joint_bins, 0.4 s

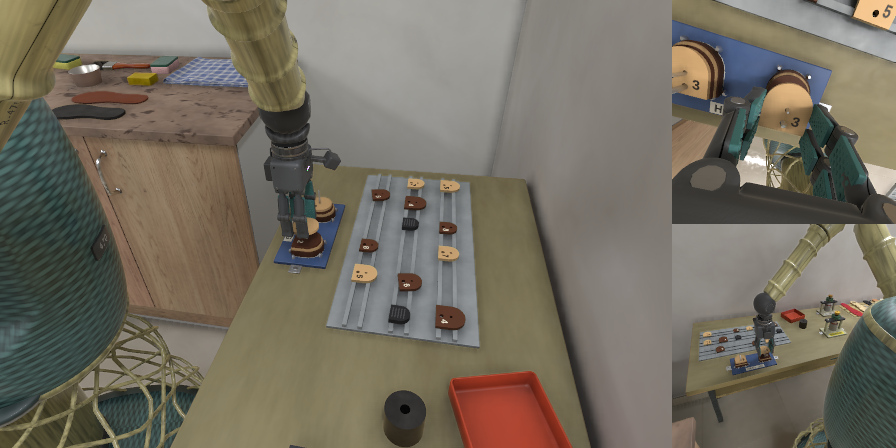R joints 137 2 50 121 -53 -44 101, 510 123 72, 1 -1 -100, -30 -95 0, 49. Torso joints 528. Base. Camera 535 -573 591, 5 79 -61, 99 -10 -4

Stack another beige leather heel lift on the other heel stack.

123 123 123 129 121 136 134 98 128 128 128 128
